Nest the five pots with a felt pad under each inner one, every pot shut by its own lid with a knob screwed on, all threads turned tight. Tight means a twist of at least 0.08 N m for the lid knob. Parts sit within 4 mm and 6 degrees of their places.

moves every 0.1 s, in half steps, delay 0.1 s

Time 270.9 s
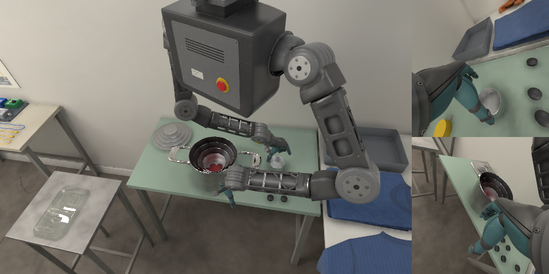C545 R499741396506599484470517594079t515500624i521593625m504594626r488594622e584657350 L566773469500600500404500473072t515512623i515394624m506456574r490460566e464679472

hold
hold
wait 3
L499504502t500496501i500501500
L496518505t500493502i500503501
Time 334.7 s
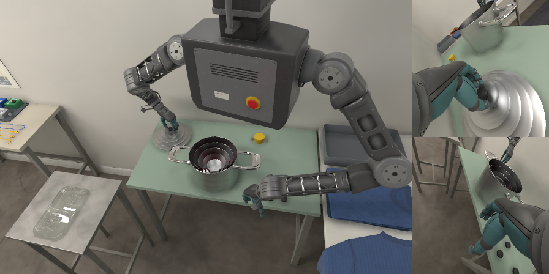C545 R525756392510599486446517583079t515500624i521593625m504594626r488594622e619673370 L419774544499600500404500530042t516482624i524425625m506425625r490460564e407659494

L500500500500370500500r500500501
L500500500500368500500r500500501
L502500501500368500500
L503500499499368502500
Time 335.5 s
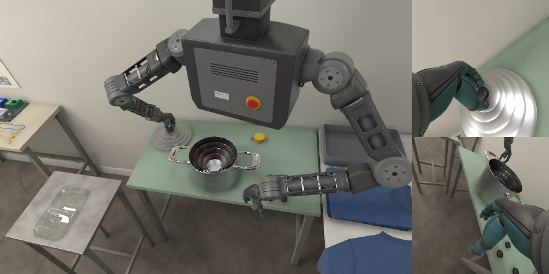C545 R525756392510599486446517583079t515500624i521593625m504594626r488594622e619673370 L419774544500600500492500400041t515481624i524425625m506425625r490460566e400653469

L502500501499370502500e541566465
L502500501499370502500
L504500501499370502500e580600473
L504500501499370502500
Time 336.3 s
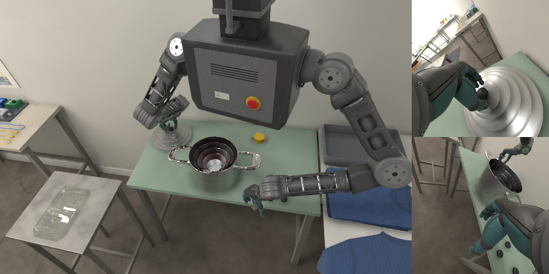C545 R525756392510599486446517583079t515500624i521593625m504594626r488594622e619673370 L419774544501600500599499514041t515481624i524425625m506425625r490460566e431686468

L504500501499418502500
hold
hold
L501500498
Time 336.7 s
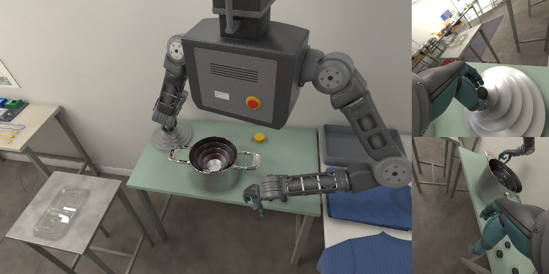C545 R525756392510599486446517583079t515500624i521593625m504594626r488594622e619673370 L420774544500600500581500558041t515481624i524425625m506425625r490460566e438690474

hold
L500500500500474500500
L497500501500426500500
L501500504500414500500
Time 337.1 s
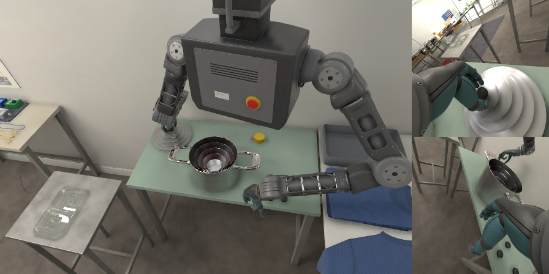C545 R525756392510599486446517583079t515500624i521593625m504594626r488594622e619673370 L420774543500600500574500567041t515481624i524425625m506425625r490460566e442691478

L501500503498446499500
hold
hold
hold
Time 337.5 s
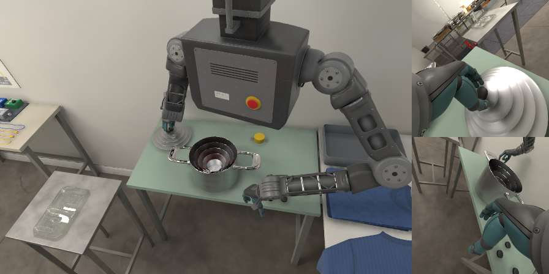C545 R525756392510599486446517583079t515500624i521593625m504594626r488594622e619673370 L420774543501600499548500588041t515481624i524425625m506425625r490460566e445692483

hold
hold
L501498498
Lt500495500i500505500m500505500
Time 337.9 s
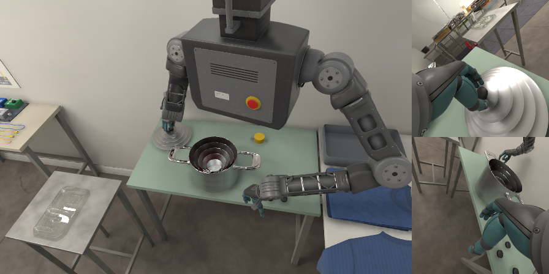C545 R525756392510599486446517583079t515500624i521593625m504594626r488594622e619673370 L420774544500600500548500587041t515481624i524425625m506425625r490460566e445692483

Lt500489500i500511500m500511500
Lt500489500i500511500m500511500
Lt500490500i500511500m500511500
Lt500496499i499501500m500502499
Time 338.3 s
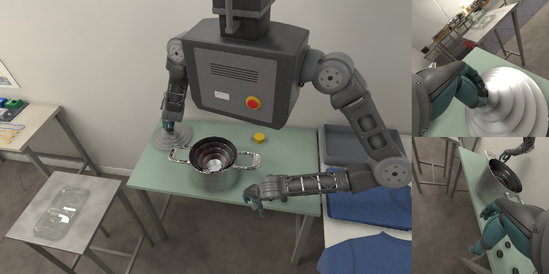C545 R525756392510599486446517583079t515500624i521593625m504594626r488594622e619673370 L420774543500600500549500587026t515474625i524435626m506433626r490460566e445692482

Lt502482494i498506497m500507496r500500497
L502500501t503469488i498511495m499512493
Lt503467487i498514495m499515493r500500497
Lt502475491i499513496m499515495r500500497
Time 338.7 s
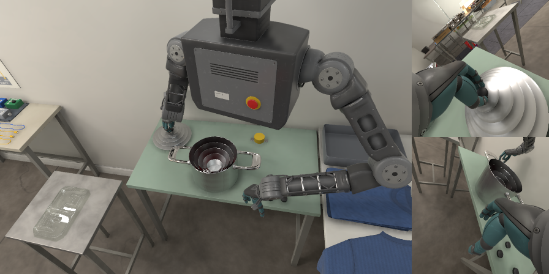C545 R525757392510599486446517583079t515500624i521593625m504594626r488594622e619673370 L420774543500600500549500587023t516472624i524434625m506433625r490460563e445692482

Lt501478493i498512497m500513496r500500497
hold
L498502499m500513495r500500497
hold
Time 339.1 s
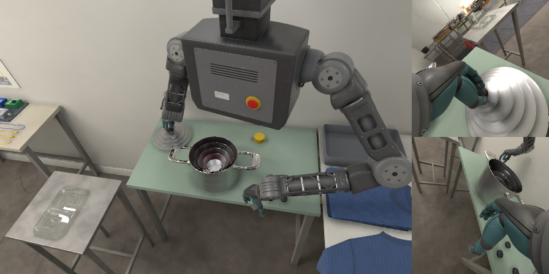C545 R525756392510599486446517583079t515500624i521593625m504594626r488594622e619673370 L420774543500600500549500587024t515472624i523435625m506433625r490459560e445692482

L500502500
L500504500502508501500t502475491r500499498
L500506500502548501500t502477492i499511497e472494470
L501508498500592500500t502473490i499513496m499514494
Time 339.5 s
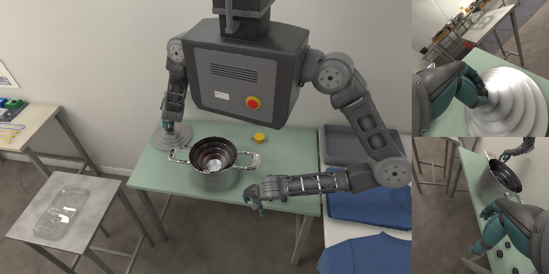C545 R525757392510599486446517583079t515500624i521593625m504594626r488594622e619673370 L420774544500600500558500582023t515472624i523435625m506433625r490459557e444692480

L503508497500620500500t502470488i499514495m499516493r500499499
L506506496501628498500t502467486i498516494m500517493e414456426
L506506496499628497500r500499499
L502506494499628497500i497515495e400426451
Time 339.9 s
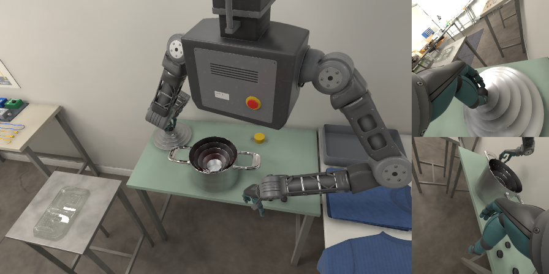C545 R525757392510599486446517583079t515500624i521593625m504594626r488594622e619673370 L420774544500600500599500512022t517472624i524435625m506434625r490458556e428684467

L504506495501628498500t500468487
L504506493501628498500e401406487
L504506493501628498500e408402511
L502506494501628498500e419404529
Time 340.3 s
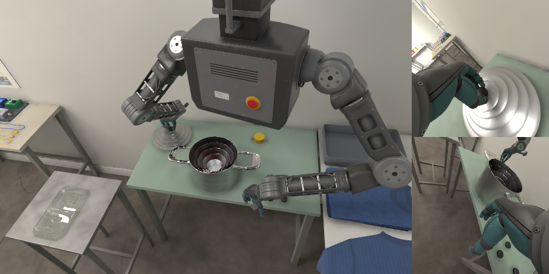C545 R525757392510599486446517583079t515500624i521593625m504594626r488594622e619673370 L420774544499600500573501432022t517472624i524435625m506434625r490457556e409666463

L502508492499628497500
L502506492499628497500
L502506492499628497500
L500506494501630498500
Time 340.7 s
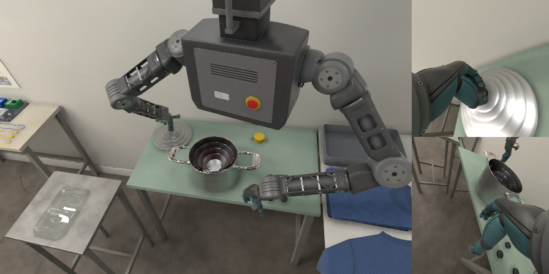C545 R524757392510599486446517583079t515500624i521593625m504594626r488594622e619673370 L420774545499600500495500400022t517472624i524435625m506434625r490457556e399653470

L499506496501630498500
L500508494499628497500
L500508494499628497500e520530561
L497508495499628497500t499468487e525530579
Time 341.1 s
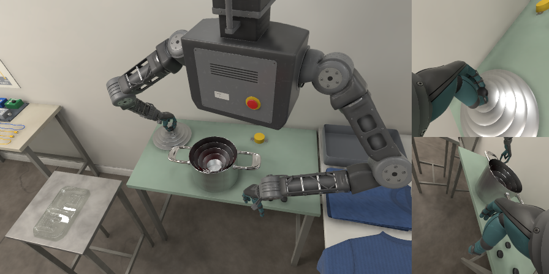C545 R524757392510599486446517583079t515500624i521593625m504594626r488594622e619673370 L420774544500600501420500440022t517472624i524435625m506434625r490457556e401656477

L499508496501628498500e531530592
L497508497500628500500e538528598
L497510495500628500500e547528595
L499510496498630499500e552528586
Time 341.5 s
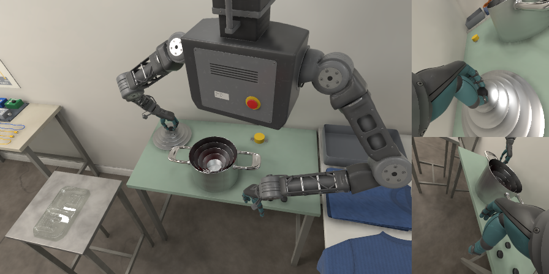C545 R524757392510599486446517583079t515500624i521593625m504594626r488594622e619673370 L419774544500600501403500522022t517472624i524435625m506434624r490457556e407660494

L499512496498630499500
L499512497500620500500
L499512497500580500500t498468487m499516494
hold
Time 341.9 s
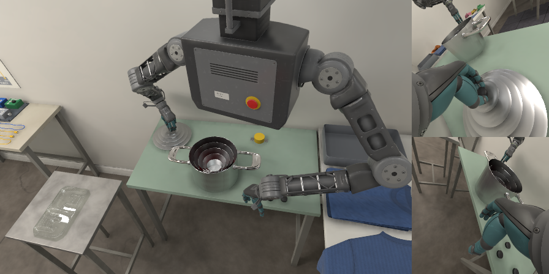C545 R524757392510599486446517583079t515500624i521593625m504594626r488594622e619673370 L419774545501600501445500583022t517471624i524435625m506434625r490457556e414662506

L502512494497508501500
hold
hold
L504498493t497469487
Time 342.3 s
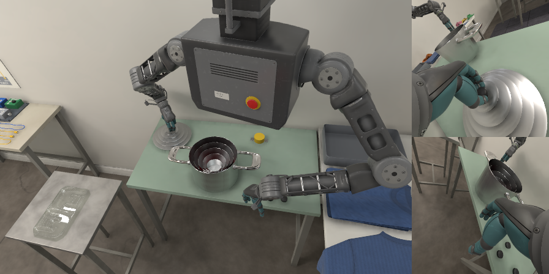C545 R524757392510599486446517583079t515500624i521593625m504594626r488594622e619673370 L419774545500600500447500585022t517471624i524435625m505434625r490457556e414663507

L504484493t497470488i498514495
L506466489500500500500
L511448485500496500500t501479493i499509497m500515494r499499499
L530438459500488500500t503482494i499507498m500515494
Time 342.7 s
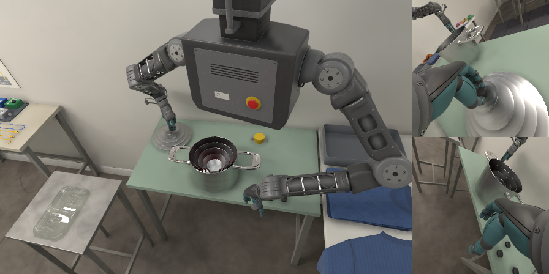C545 R525756392510599486446517583079t515500624i521593625m504594626r488594622e619673370 L420768543500600500447500585022t510471623i524437624m506431626r490457556e408656505

L553436433500480500500t505477492i498509497m500517493
L570434413499476497500t506474490i498510497m500518492e461362531
L576434407499474497500t506472490i497511497r500500501e491346573
L577434405496472499500
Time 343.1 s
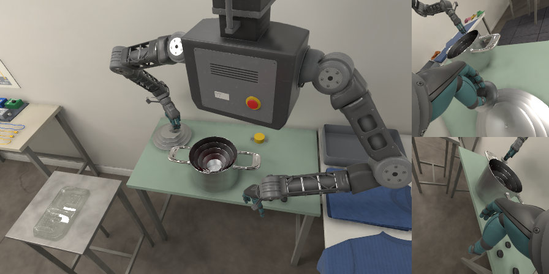C545 R525756392510599486446517583079t515500624i521593625m504594626r488594622e619673370 L433755528500600501435499576022t512471623i524436625m507432626r489456555e401630510

L578438401496470499500
L576440400498470499500
L573442404500470500500
L577454403500470500500
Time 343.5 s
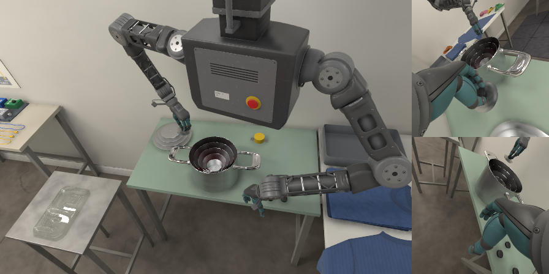C545 R525756392510599486446517583079t515500624i521593625m504594626r488594622e619673370 L449744509500600500421500562023t512472624i524436625m507432625r489456556e408610524

L582468400498470499500t506472490i498512496
L586482395498470499500
L585490397500472500500
L575496411500476500500
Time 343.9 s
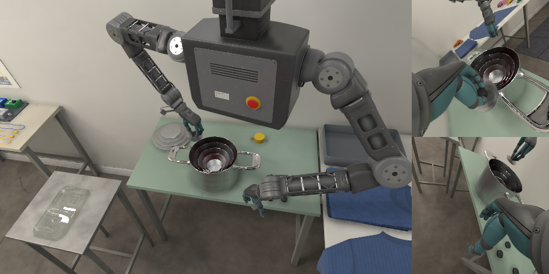C545 R525756392510599486446517583079t515500624i521593625m504594626r488594622e619673370 L465740489500600500410500544022t514472624i524436625m507432625r489456556e404614519

L563498428500480500500
L553500439500482500500
L551514441501482498500
L551542441499482497500e494594458
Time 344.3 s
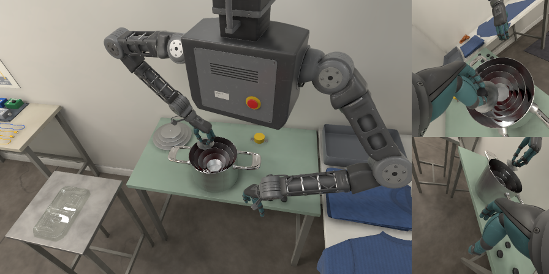C545 R525756392510599486446517583079t515500624i521593625m504594626r488594622e619673370 L477740475500600500405500532022t514472624i524436625m507432625r489456556e401626512

L544572449498484499500
L529596469500490500500t505472489
L509598484
L502586494
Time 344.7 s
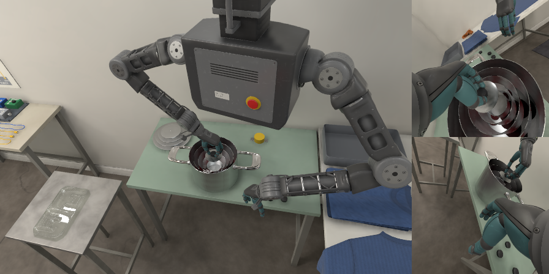C545 R525756392510599486446517583079t515500624i521593625m504594626r488594622e619673370 L483758468500600500403500524022t515472624i524436625m507433625r489456556e402646502

L501556498
L500526500
hold
Lt502479493i498509497m499513495
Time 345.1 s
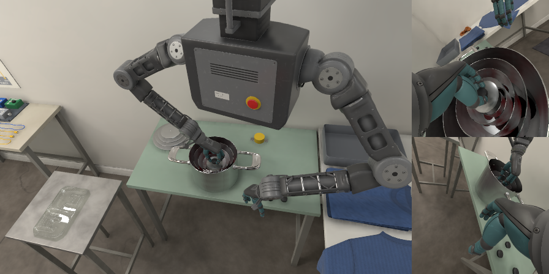C545 R525756392510599486446517583079t515500624i521593625m504594626r488594622e619673370 L483765467500600500403500524022t516472624i524436625m507433625r489456556e404652499

Lt501481494i498508497
hold
hold
hold
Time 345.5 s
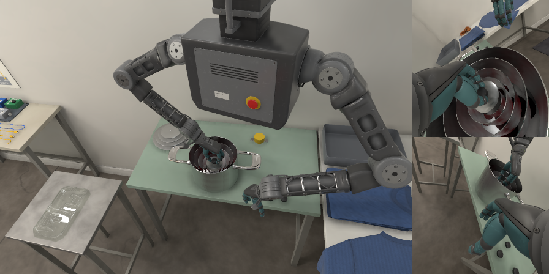C545 R525756392510599486446517583079t515500624i521593625m504594626r488594622e619673370 L483765467500600500403500524023t516472624i524435625m506433625r489456556e404652500

L499510502505500497500
L495520503510500495500
L492524499
L494522498
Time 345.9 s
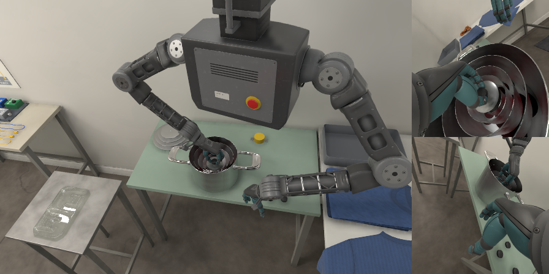C545 R525756392510599486446517583079t515500624i521593625m504594626r488594622e619673370 L482768467502600504403501524023t516472624i524435625m506433625r489456556e402653494

L501520503502500501500t501477492i499510497
L502516501t501474491i498511497m500515494
L500510500t501472489i498513496m500516493
hold
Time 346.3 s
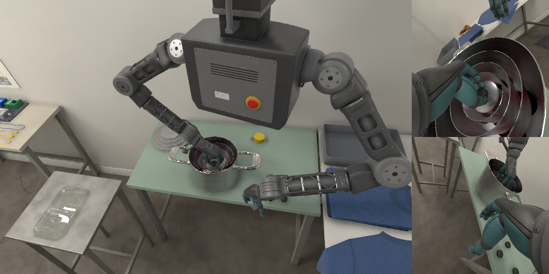C545 R525756392510599486446517583079t515500624i521593625m504594626r488594622e619673370 L483771468502600505403501524022t516472624i524436625m506433625r489456556e403655493

hold
hold
R502498494 Lt500486496i499506498m500509497
R506496489 Lt500501500i499500500m500501500
R510492482 L500498500t500502500i500498500m500498500
